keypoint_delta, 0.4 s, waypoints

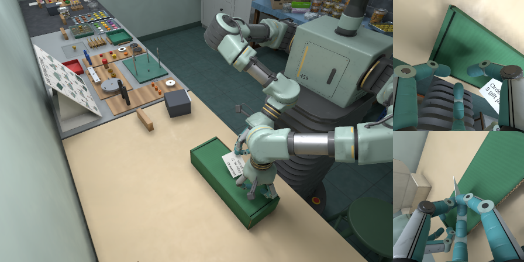R 133 626 509, -58 71 -39, 59 70 40, 0, tips 0 -8 145, 8 -2 145, 3 6 143. L 184 678 406, 11 99 8, -99 11 -8, 30, tips 0 24 133, 20 -11 132, -20 -11 133. Base. Camera 805, -1 72 70, 100 2 0

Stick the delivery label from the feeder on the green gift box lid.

R499540504478471484516520511t500523485i466489472m521480477 L499500501496500499504499500t500500500i500500501m500499500 B500500500
